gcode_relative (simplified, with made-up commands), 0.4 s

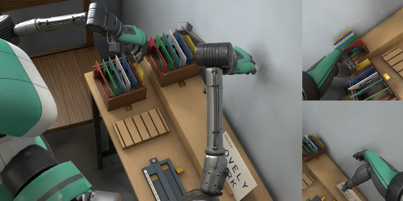R 552 -215 357, 0 0 -100, 100 0 0, 96, tips 15 -12 123, 21 106 124, 4 106 125, -13 107 122, -28 104 102. L 527 80 136, -3 -11 -99, -93 37 -2, 0, tips 15 -40 125, 21 -54 125, 5 -55 125, -12 -52 122, -27 -51 109. Camera -35 -508 1254, 38 34 -86, 74 -66 7

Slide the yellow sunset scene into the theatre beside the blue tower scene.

T2 G91 G1 X-0.5 Y-0.3 Z-24.8 A0.1 B0.5 C0.0 S0.0
T2 M100 (thumb) -0.6 2.5 0.9
